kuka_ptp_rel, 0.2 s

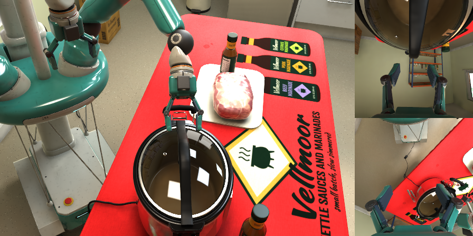R joints -42 35 61 -15 97 42, 438 34 407, 0 0 -100, 0 100 0, 96. L joints 5 34 78 31 26 115, 719 208 310, 72 -39 -58, 48 88 0, 64. Torso joints 502. Camera 1233 -159 970, -59 40 -70, 53 85 3

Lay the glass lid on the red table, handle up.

R: PTP_REL {A1 -0.03, A2 -0.07, A3 0.10, A4 0.00, A5 -0.04, A6 0.03}
L: PTP_REL {A1 -0.13, A2 5.38, A3 -3.65, A4 1.90, A5 -1.52, A6 -2.04}
